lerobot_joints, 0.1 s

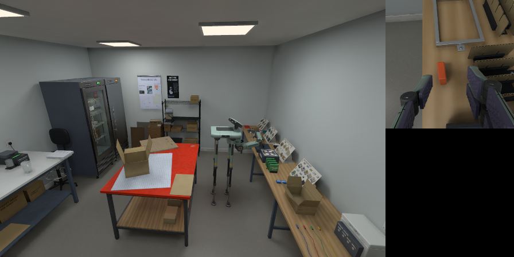R joints -13 95 -82 73 -91 58 5, 643 629 948, 9 66 -75, 99 -13 1, 48. Torso joints 619. Base. Camera -295 -2616 2255, -8 94 -33, 100 8 0
{"j1.pos": -13.1, "j2.pos": 95.0, "j3.pos": -81.9, "j4.pos": 73.4, "j5.pos": -91.4, "j6.pos": 58.0, "j7.pos": 5.4, "grip.pos": 40, "t1.pos": 618.6, "forward.pos": 0.0, "left.pos": 0.0, "turn_left.pos": 0.0}

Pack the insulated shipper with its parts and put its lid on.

{"j1.pos": -21.3, "j2.pos": 93.1, "j3.pos": -80.7, "j4.pos": 61.1, "j5.pos": -87.9, "j6.pos": 57.8, "j7.pos": -6.6, "grip.pos": 40, "t1.pos": 618.6, "forward.pos": 0.0, "left.pos": 0.1, "turn_left.pos": 0.0}
